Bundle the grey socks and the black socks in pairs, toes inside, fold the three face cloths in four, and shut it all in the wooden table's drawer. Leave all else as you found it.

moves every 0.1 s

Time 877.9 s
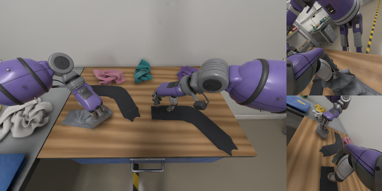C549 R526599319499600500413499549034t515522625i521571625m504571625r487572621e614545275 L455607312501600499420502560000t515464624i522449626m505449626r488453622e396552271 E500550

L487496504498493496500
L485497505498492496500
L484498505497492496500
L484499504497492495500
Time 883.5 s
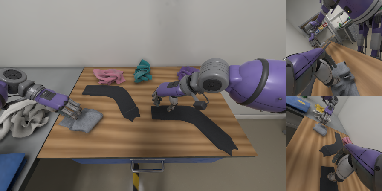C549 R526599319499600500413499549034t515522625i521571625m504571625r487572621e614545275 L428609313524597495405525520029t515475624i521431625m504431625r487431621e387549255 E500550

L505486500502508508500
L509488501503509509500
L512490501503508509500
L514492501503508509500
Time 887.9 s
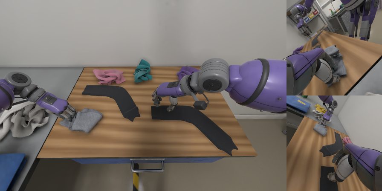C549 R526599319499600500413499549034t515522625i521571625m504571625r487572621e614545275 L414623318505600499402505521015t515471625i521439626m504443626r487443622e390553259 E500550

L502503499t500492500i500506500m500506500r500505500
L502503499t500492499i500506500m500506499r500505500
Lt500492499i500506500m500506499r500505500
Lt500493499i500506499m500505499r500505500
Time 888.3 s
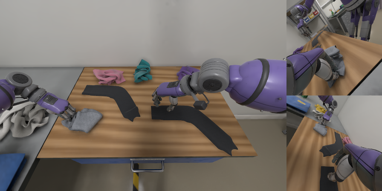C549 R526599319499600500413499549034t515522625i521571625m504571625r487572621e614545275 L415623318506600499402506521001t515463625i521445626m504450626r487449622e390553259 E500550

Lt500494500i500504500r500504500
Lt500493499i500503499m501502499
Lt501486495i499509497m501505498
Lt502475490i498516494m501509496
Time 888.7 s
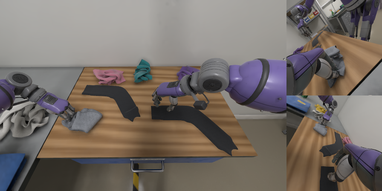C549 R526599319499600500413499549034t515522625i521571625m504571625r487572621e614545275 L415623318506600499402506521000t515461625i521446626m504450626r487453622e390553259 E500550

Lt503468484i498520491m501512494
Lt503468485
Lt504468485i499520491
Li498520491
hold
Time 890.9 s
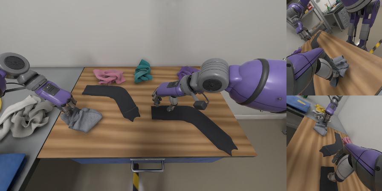C549 R526599319499600500413499549034t515522625i521571625m504571625r487572621e614545275 L424606316493600502403493524000t516460625i522447626m503454625r487453622e386545256 E500550

L504498499
L502500500500500500500
hold
hold
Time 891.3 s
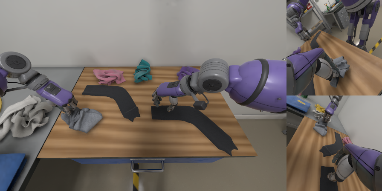C549 R526599319499600500413499549034t515522625i521571625m504571625r487572621e614545275 L425605316492600502403492524000t516460625i522447626m503454625r487453622e386545256 E500550

hold
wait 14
L502499499501500501500
L505497499
L508496498501501502500
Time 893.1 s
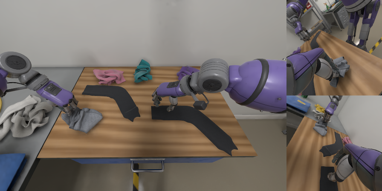C549 R526599319499600500413499549034t515522625i521571625m504571625r487572621e614545275 L426605316491600502403491524000t516460625i522447626m503454625r487453622e386545256 E500550

L511497497501502503500
L513498497501502504500
L515498496501501504500
L515499496501501504500
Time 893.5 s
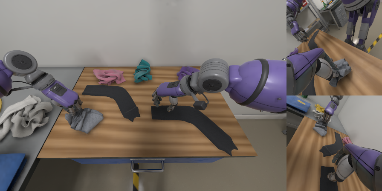C549 R526599319499600500413499549034t515522625i521571625m504571625r487572621e614545275 L432604315485599504405485526000t516460625i522447626m503454625r487453622e386545257 E500550

L514500496501502504500
L515502497501502504500
L515504497501502504500
L515506496501502504500
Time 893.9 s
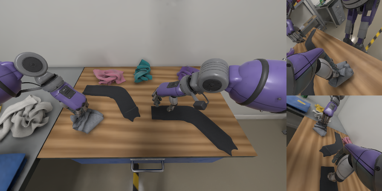C549 R526599319499600500413499549034t515522625i521571625m504571625r487572621e614545275 L438604313479598506407478529000t516460625i522447626m503454625r487453622e388546259 E500550

L514507496501501504500
L512508497502501504500
L510508497502501504500
L509510497501501503500
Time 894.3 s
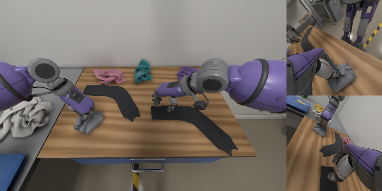C549 R526599319499600500413499549034t515522625i521571625m504571625r487572621e614545275 L443608312473596509409472530000t516460625i522447626m503454625r487453622e389548261 E500550

L508512498501501503500
L507512498501501503500
L506511498501501503500
L504509499
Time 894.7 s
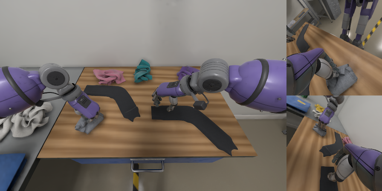C549 R526599319499600500413499549034t515522625i521571625m504571625r487572621e614545275 L446613311469594511411467531000t516460625i522447626m503454625r487453622e391550263 E500550

L502507499500501501500
L500505499500500501500
hold
L500500500
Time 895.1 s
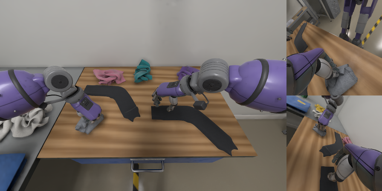C549 R526599319499600500413499549034t515522625i521571625m504571625r487572621e614545275 L446615311468594511411466531000t516460625i522447626m503454625r487453622e391551264 E500550

hold
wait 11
L500500498500501500500
L501501496500503499500
L501501494499504498500
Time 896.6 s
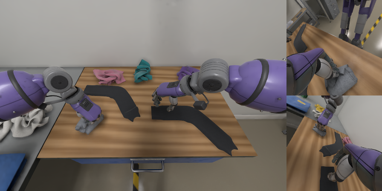C549 R526599319499600500413499549034t515522625i521571625m504571625r487572621e614545275 L447615310469594512412467533000t516460625i522447626m503454625r487453622e391551263 E500550

L502502493499505498500
L502503494499505498500
L501504496499505497500
L500505498499504497500
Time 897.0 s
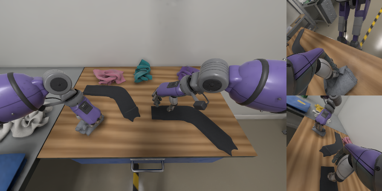C549 R526599319499600500413499549034t515522625i521571625m504571625r487572621e614545275 L447616308473596512413471540000t516460625i522447626m503454625r487453622e391551262 E500550

L501507499498502497500
L501506499499501498500
L500505500499501498500
L500503500499501499500
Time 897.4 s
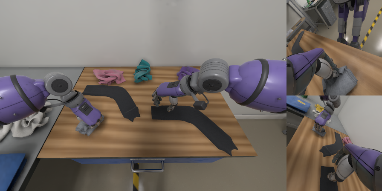C549 R526599319499600500413499549034t515522625i521571625m504571625r487572621e614545275 L448618307477597511413474542000t516460625i522447626m503454625r487453622e391552262 E500550

hold
hold
L501501499i497519492m502507496
Lt501480491i498510495m501499498r500494501e499497501
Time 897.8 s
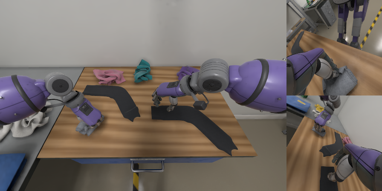C549 R526599319499600500413499549034t515522625i521571625m504571625r487572621e614545275 L448619307477597511413474543000t516460625i522447626m504454625r487453622e391553262 E500550

L502500499t500501497i499492500m500484501r500486501
L502500499t499517500i499483499m500481501r500478500
L503500499t499521500i499482499m501478500
L503500499t499521500r501491499
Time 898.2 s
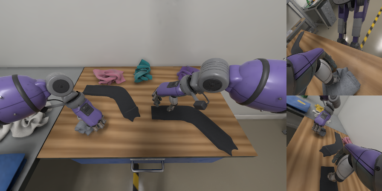C549 R526599319499600500413499549034t515522625i521571625m504571625r487572621e614545275 L449618306477597511413474543030t515475624i521429625m504431625r487431622e391552263 E500550

L502500499t499514500i500495500m500493500r500495499
L502500499t500509500
L502500499t500504500i500501500
L502500499t500501500m500501500
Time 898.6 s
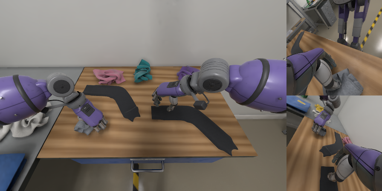C549 R526599319499600500413499549034t515522625i521571625m504571625r487572621e614545275 L450618306477597511413474543044t515486624i521427625m504427625r487428621e391552263 E500550

L502500499t500498500
L502499499t500496500
L502499499t500495500
Lt500495500
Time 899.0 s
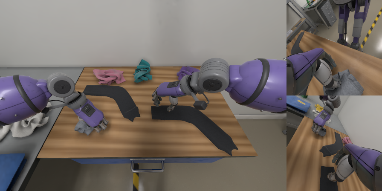C549 R526599319499600500413499549034t515522625i521571625m504571625r487572621e614545275 L451618306477597511413474543039t515482624i521428625m504428625r487428621e391552263 E500550

L501500500
L501499500t500497500
L501495499500500499500
L501490499
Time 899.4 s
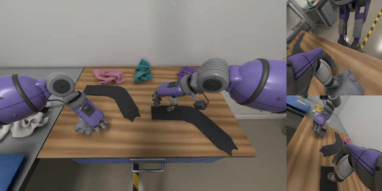C549 R526599319499600500413499549034t515522625i521571625m504571625r487572621e614545275 L451616305478597511413475543036t515479624i521428625m504428625r487428621e391552263 E500550

L500485500499500498500
L500481500498500497500
L500480501498499496500
L499482501498498496500
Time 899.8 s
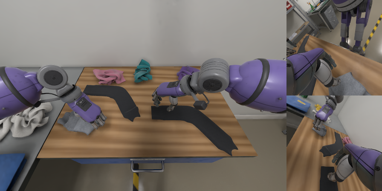C549 R526599319499600500413499549034t515522625i521571625m504571625r487572621e614545275 L451608305482598509412480542036t515479624i521428625m504428625r487427621e390549262 E500550

L495483504498496496500
L492485506498494495500
L488487510498494494500
L484488512498494494500
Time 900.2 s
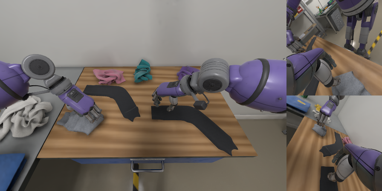C549 R526599319499600500413499549034t515522625i521571625m504571625r487572621e614545275 L447602309489599505407488535036t515479624i521428625m504428625r487427621e388547260 E500550

L480490515498494495500
L477492517498494495500
L476493518498495495500
L476496517498495496500
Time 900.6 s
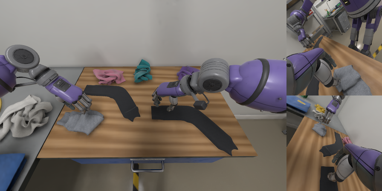C549 R526599319499600500413499549034t515522625i521571625m504571625r487572621e614545275 L438598316497600501404497528036t515479624i521428625m504428625r487427621e387546259 E500550

L481498514499496497500
L486499510499498498500
L493500506500499499500
L498500502
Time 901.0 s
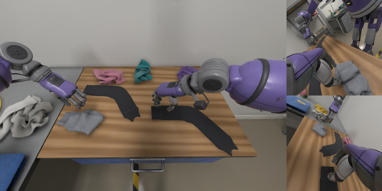C549 R526599319499600500413499549034t515522625i521571625m504571625r487572621e614545275 L433598319500600500403500525036t515479624i521428625m504428625r487427621e388546260 E500550

Le499496500
hold
hold
L498503498499499498500
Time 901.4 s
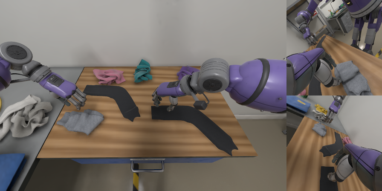C549 R526599319499600500413499549034t515522625i521571625m504571625r487572621e614545275 L433598319500600500403500525036t515479624i521428625m504428625r487427621e388545260 E500550

L496506496499498496500
L494509493499497494500
L493511491499496492500
L492514490498496490500
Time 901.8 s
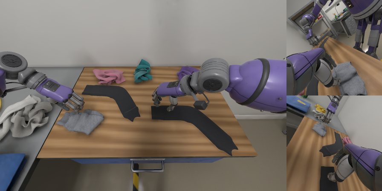C549 R526599319499600500413499549034t515522625i521571625m504571625r487572621e614545275 L431602316511599498403511520036t515479624i521428625m504428625r487427621e386546256 E500550

L493516491498496489500
L495518493498496490500
L497518495498496491500
L499519496498497493500
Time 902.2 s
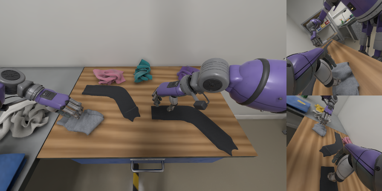C549 R526599319499600500413499549034t515522625i521571625m504571625r487572621e614545275 L429610313526597496404526513036t515479624i521428625m504428625r487427621e386549252 E500550

L500518497499498494500
L502518498500498495500
L502516499500498496500
L502513499500499497500
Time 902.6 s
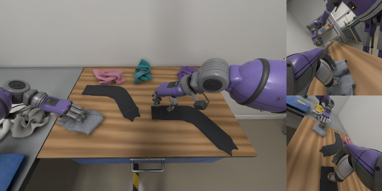C549 R526599319499600500413499549034t515522625i521571625m504571625r487572621e614545275 L430617312533594497406533510036t515479624i521428625m504428625r487427621e387553253 E500550

L502509499499500498500
L501505500
L500502500500500500500
hold
hold
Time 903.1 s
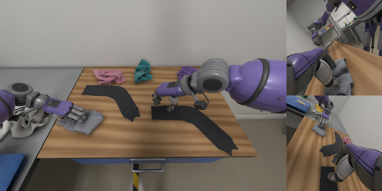C549 R526599319499600500413499549034t515522625i521571625m504571625r487572621e614545275 L431619312534594496407534510036t515479624i521428625m504428625r487427621e388555253 E500550

Lt500496500i500505500m500505500r500504500
hold
Li500505500m500505500r500504500
Lt500497500i500505500m500505500r500504500
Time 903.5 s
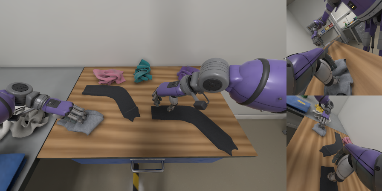C549 R526599319499600500413499549034t515522625i521571625m504571625r487572621e614545275 L431619312534594496407534510027t515475624i521433625m504433625r487432621e388555253 E500550

Lt500497500i500505500m500505500r500504500
Lt500497500i500506500m500505500r500504500
Lt500496500i500506500m500506500r500504500
Li500506500m500506500r500504500
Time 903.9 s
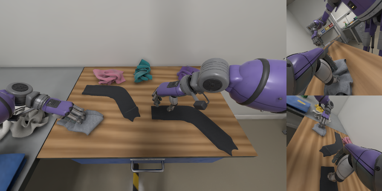C549 R526599319499600500413499549034t515522625i521571625m504571625r487572621e614545275 L431619312534594496407534510016t515471624i521440626m504440626r487437621e388555253 E500550

Lt500496501i500506500m500506500r500504500
Lt500496501i500506500m500506500r500504500
Lt500495500i500506500m500506500r500504500
Lt500493499i500507499m500506499r500504500
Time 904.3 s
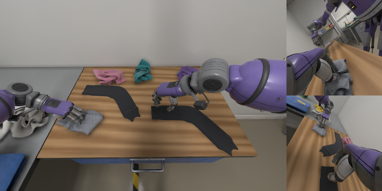C549 R526599319499600500413499549034t515522625i521571625m504571625r487572621e614545275 L431619312534594496407534510004t516466625i521447626m504448626r487442621e388555253 E500550

Lt499493499i500507498m500506499r500504500
Lm500505500r500505500
Lt500494500r500505500
Lt501493498m500502499r500507500
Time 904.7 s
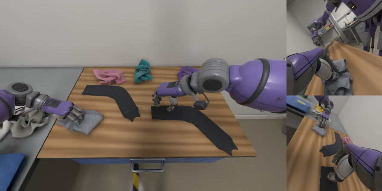C549 R526599319499600500413499549034t515522625i521571625m504571625r487572621e614545275 L431619312534594496407534510000t515464626i521450625m504451627r487448621e388555253 E500550

Lt502481493i499510496m501506496
Lt503471488i498517493m501510495
Lt504469486i498519492m501510495
hold
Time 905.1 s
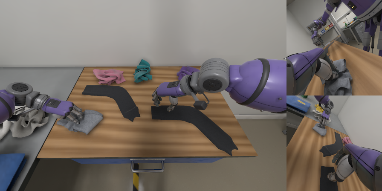C549 R526599319499600500413499549034t515522625i521571625m504571625r487572621e614545275 L431619312534594496407534510000t514462625i521452625m502453626r487453621e388555253 E500550

Lt505469486
hold
Lt505470486
hold
L500499500
L501496500500500502500
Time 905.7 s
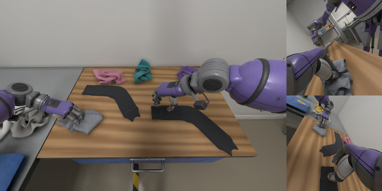C549 R526599319499600500413499549034t515522625i521571625m504571625r487572621e614545275 L431619312534594496407534510000t513461624i520451625m502453626r487453621e388555253 E500550

L502492499501501504500
L504488499501501505500
L505485499501501506500
L506484499501502507500
